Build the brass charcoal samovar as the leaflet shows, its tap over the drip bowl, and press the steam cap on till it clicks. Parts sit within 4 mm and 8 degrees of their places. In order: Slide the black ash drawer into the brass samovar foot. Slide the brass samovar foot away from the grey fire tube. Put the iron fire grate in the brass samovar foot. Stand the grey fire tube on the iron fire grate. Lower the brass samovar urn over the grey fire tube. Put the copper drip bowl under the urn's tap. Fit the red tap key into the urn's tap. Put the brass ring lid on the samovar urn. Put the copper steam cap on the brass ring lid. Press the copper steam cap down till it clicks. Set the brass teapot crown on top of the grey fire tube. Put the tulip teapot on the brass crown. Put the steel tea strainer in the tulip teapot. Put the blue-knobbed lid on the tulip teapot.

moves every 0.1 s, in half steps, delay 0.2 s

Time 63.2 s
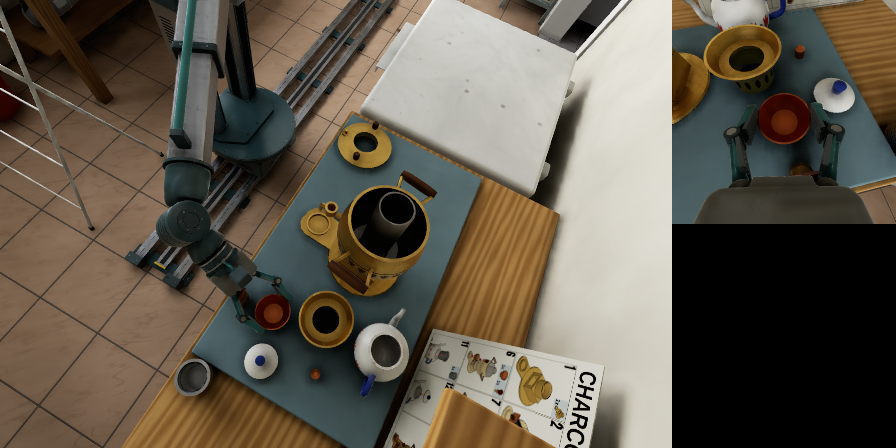C566 R488667278565554447437500422065e450632332

hold
R500478504
R501458514
R507450550500502500500
R512456585500506500500
R517468617500508500500
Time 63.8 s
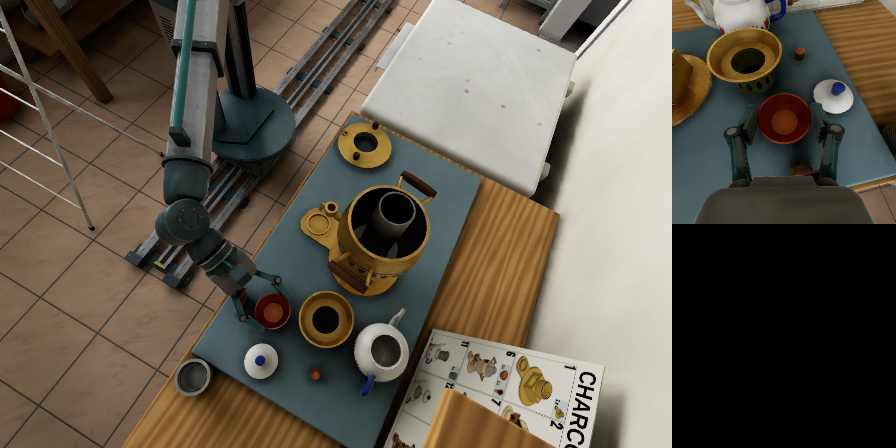C566 R488664279565555447437500422065e450628335

R520476632500508500500
R521482640500508500500
R521490640500508500500
R524504637500508500500
R533516630501510498500
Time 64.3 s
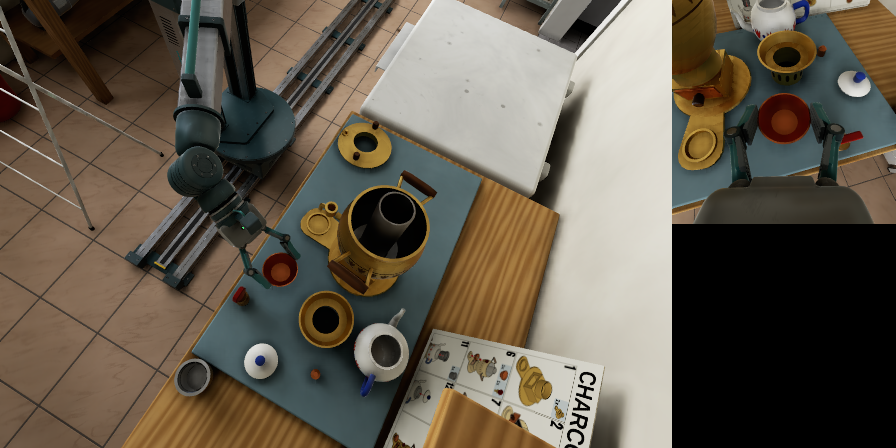C566 R491658302562555444433500425065e455624362

R552522612501510498500
R568520588500510500500
R571514562
R560510540502504501500
R537506523
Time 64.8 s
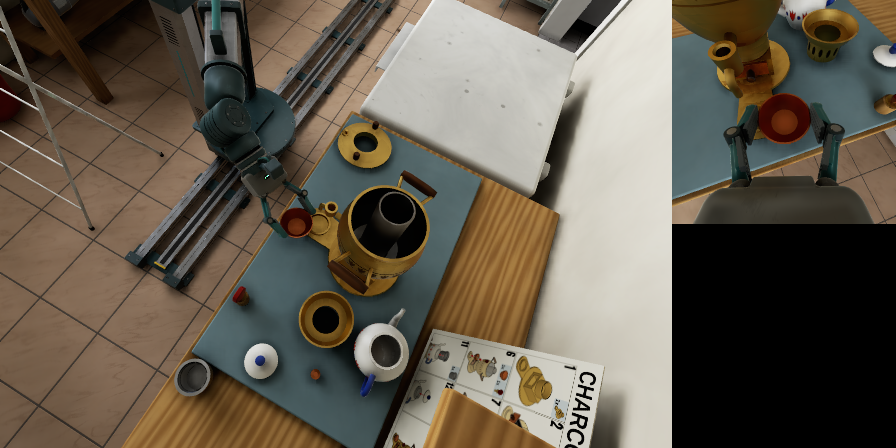C566 R500661325559554440429500430065e465626385

hold
R507500504
hold
hold
hold
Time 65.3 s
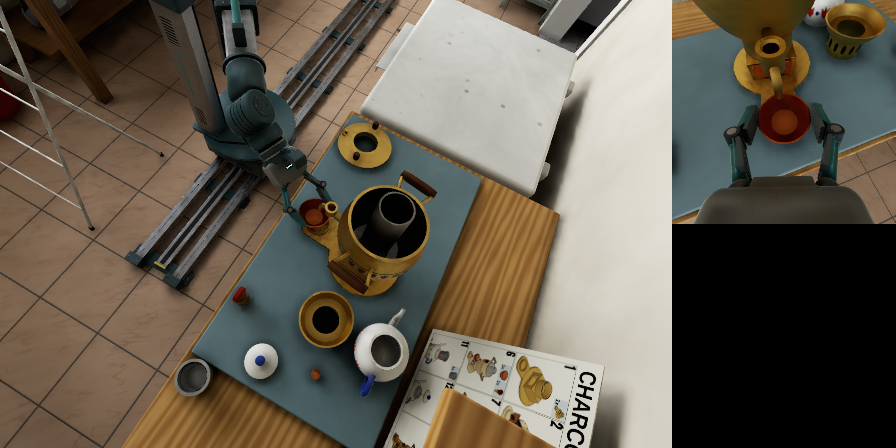C566 R507662329558555440428500431065e469626387

R507504495498502499500
R514510492
R516516488497502501500
R515518490
R508518493
R504516497
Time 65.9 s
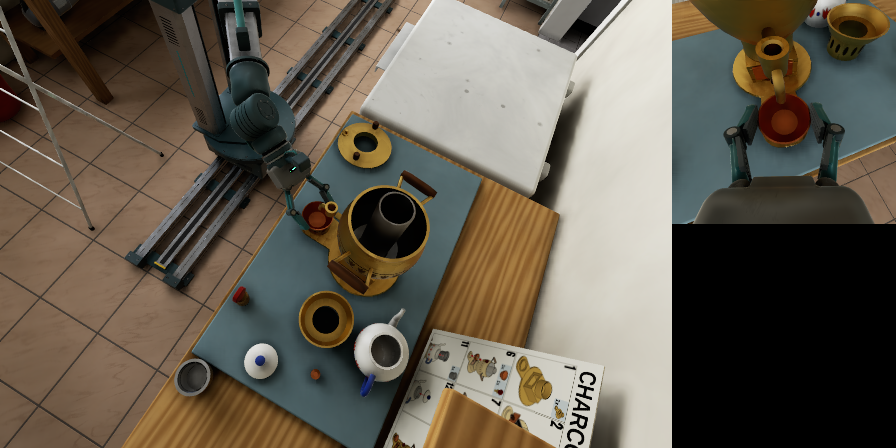C566 R509664328557554439427499432065e471628387

hold
hold
hold
hold
R500500500500500500519
hold
